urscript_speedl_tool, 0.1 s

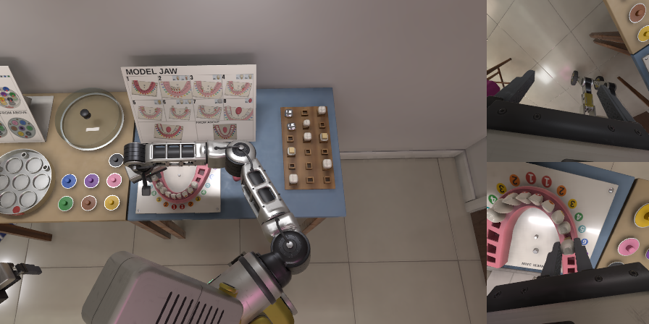R -309 1124 329, 0 100 0, -91 0 -42, 22. L -591 948 -10, 0 100 0, 79 0 61, 110. Base. Camera 1207, -1 95 32, 100 1 0

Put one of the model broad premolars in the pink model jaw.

speedl(in_tool([-0.003, 0.002, 0.071, 0.00, 0.00, 0.00]), a=5) # right
rq_move(255) # right
speedl(in_tool([0.000, 0.000, 0.000, 0.00, 0.00, 0.00]), a=5) # left
rq_move(0) # left
set_base([0.000, 0.000, 0.00])
